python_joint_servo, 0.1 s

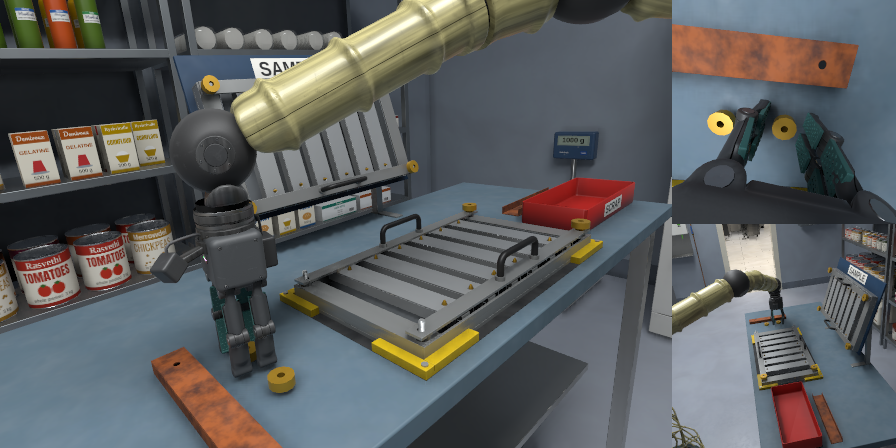R joints 105 -7 49 54 -50 -67 -11, 904 176 22, 0 0 -100, 85 -53 0, 46. Torso joints 607. Base. Camera 577 499 295, 48 -83 -29, -87 -48 -8
arm.servo_j([1.833, -0.116, 0.853, 0.942, -0.876, -1.178, -0.194])
arm.gripper.move(0.046)
torso.move(0.607)
base.move(0.000, 0.000, 0.000)

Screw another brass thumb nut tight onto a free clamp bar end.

arm.servo_j([1.834, -0.116, 0.853, 0.943, -0.876, -1.178, -0.193])
arm.gripper.move(0.021)
